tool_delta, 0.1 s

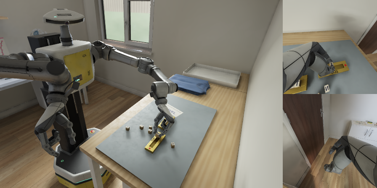R -242 401 346, 45 85 -28, -53 0 -85, 26, tips 14 21 134, 17 80 135, 7 47 80, -11 44 71. L 100 555 576, -43 80 -42, -83 -17 53, 5, tips 16 -34 134, 18 -64 136, 7 -48 68, -11 -47 60. Base. Camera 622, 1 50 87, 100 -2 0

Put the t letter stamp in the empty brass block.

R500500500500500500501t500500500i500500500m500500500r500500500 L499499509501499499495t501488497i501511496m500501500r500501500 B500500500
